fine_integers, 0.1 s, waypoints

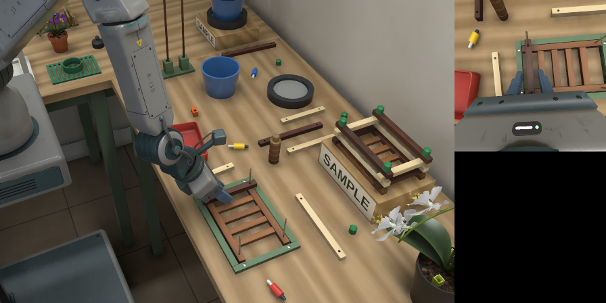R 451 -298 28, 56 -3 -83, -3 -100 1, 33. Base. Camera 129 -933 828, 34 64 -69, 89 -46 1
45127,-29828,2823,29840,-349,9157,3276,0,0,0

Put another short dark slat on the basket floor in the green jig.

45102,-29824,9486,29788,-206,9283,3276,-93,0,0
